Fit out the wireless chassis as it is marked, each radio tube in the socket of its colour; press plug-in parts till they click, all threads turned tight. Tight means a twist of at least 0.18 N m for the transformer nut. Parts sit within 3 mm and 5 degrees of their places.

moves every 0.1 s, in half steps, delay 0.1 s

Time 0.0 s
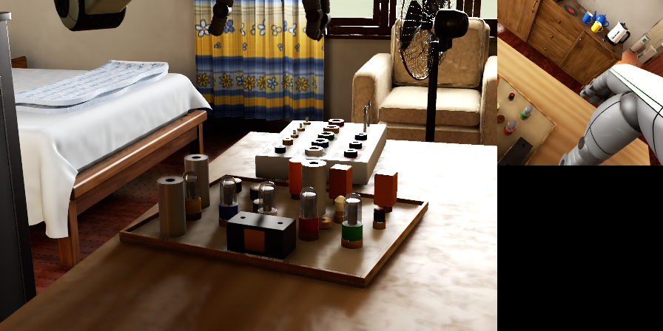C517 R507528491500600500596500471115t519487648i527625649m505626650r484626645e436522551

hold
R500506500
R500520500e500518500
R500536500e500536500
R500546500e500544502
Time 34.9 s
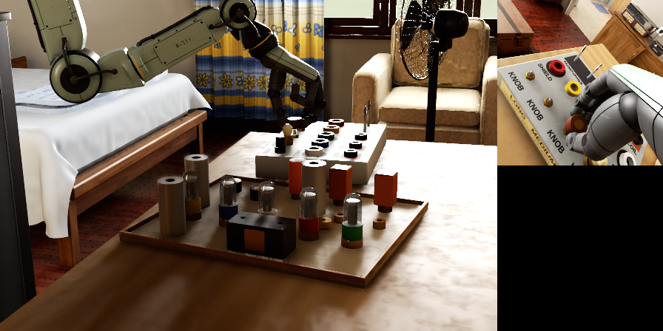C517 R523591628498600502599502516023t519533648i531576650m508575649r487551568e414563610

R502508498
R500510500
R498508500
hold
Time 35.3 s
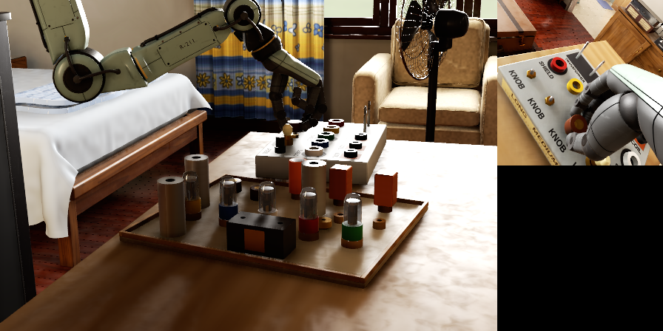C517 R523593628495600503599504516023t519533648i531576650m508575649r487551568e416562610

hold
hold
R500500500
R500502500t502516496i499492498m500494498
R500510500t503522493i498488496m500491496
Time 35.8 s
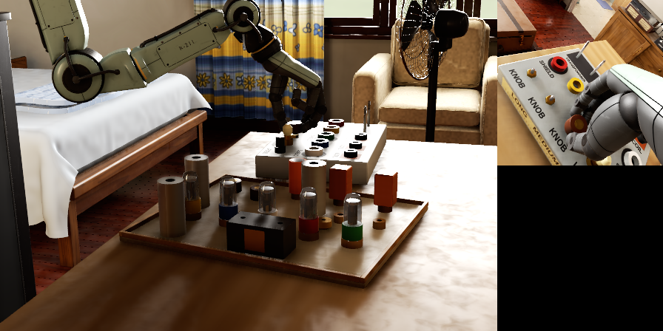C517 R523593628495600503599504516023t519533648i531576650m508575649r487551568e415562610

R500520500t503523493
R500524500t503525492i498486496m500489496
R500530500t504527491
R498538500t504530490i498485496m499488496
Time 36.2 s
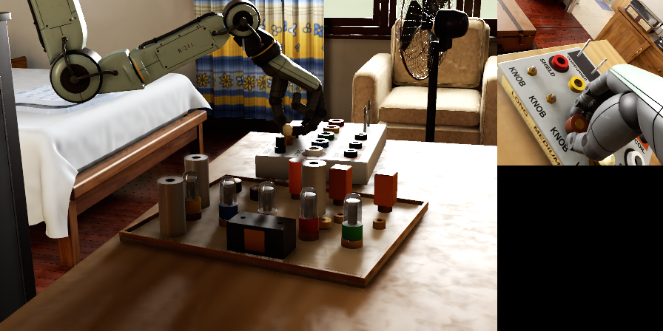C517 R523595628496600503599503516021t519534648i531574649m508573648r487551568e415562610

R498544500t504533488i497484495m499487495
R498538500t505534487i497483494
Rm499488495
hold
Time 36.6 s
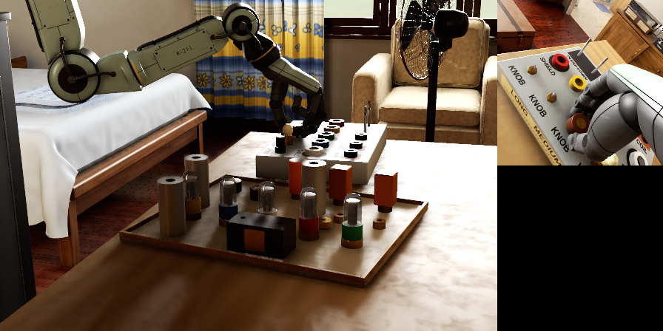C517 R524596628498600503599502516020t517534648i531573649m508571647r487551568e414563610

hold
R494526501
R494516501
R494504501
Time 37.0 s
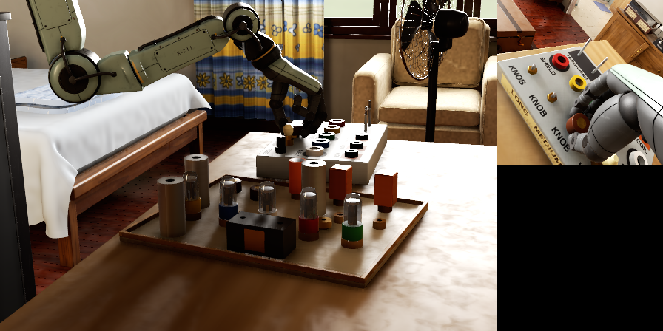C517 R524596628497600503599502515020t517534648i531574649m507571647r487551568e414563610

R494496501
R496496501
hold
R496498501
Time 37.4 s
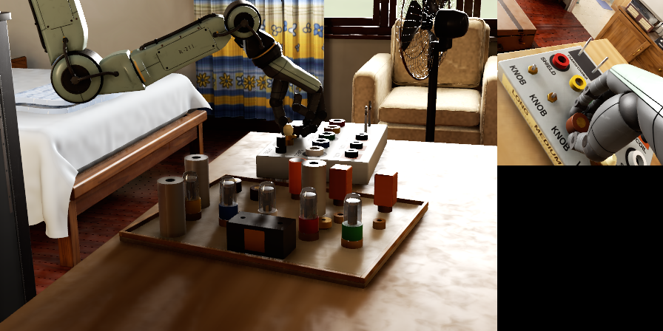C517 R523596628496600503599504515020t517535648i531575650m507572648r487551568e415563610

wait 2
R496496501
R498492500
Rt506532488i497481493m500485493
hold
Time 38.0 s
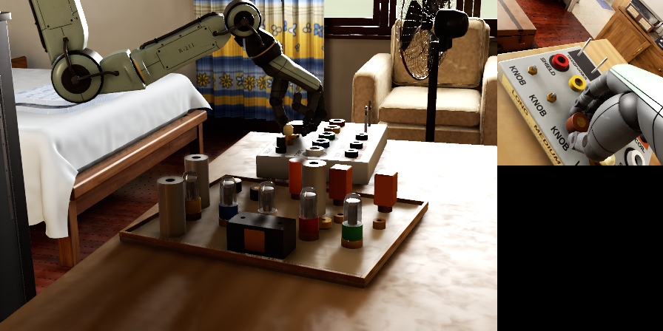C517 R523595628496600503599504515020t517535648i531575650m507573649r487551568e415563610

Rt505529490i497483494m500487494
Rt506532488i497482493m500485493
R496498501
R496494501
R496490503
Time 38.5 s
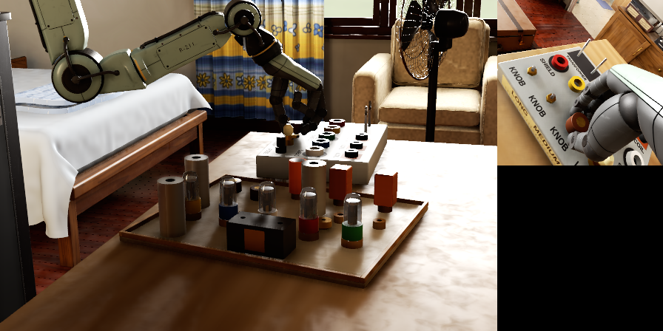C517 R523594628496600503599504515020t518535648i531575650m508573649r487551568e415563610

R496488503
R498488500t504530490i497483494m499487494
Rt503523494i497487496m499490496r500501499
R502498500
